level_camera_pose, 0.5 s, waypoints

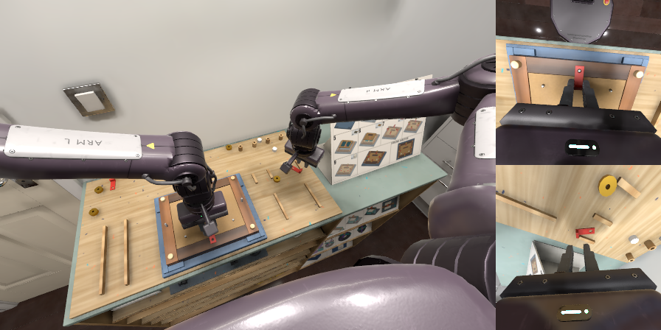R 193 559 457, 22 93 30, -80 0 60, 18. L -105 555 217, 4 99 -12, -94 0 -35, 15. Base. Camera 633, 0 78 62, 100 0 0
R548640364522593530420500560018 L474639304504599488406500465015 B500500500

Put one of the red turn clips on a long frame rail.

R548649364522593530419501559018 L474642304505599487407500464000
